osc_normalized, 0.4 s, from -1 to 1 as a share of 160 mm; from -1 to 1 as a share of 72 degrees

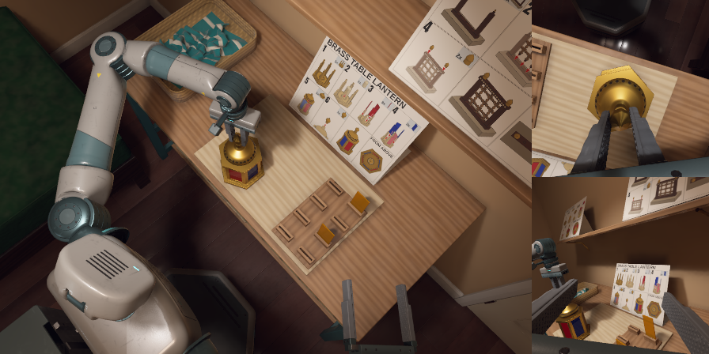R 470 -319 1198, 66 74 -7, 68 -64 -36, 128. L 530 224 1036, 0 0 -100, -43 90 0, 28. Base. Camera 212 -248 2166, 25 27 -93, 75 -67 0

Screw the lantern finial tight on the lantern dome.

[0.000, 0.000, 0.000, 0.000, 0.000, 0.000, -1.00, 0.000, -0.001, -0.002, 0.000, 0.000, -0.625, 0.65, 0.000, 0.000, 0.000]
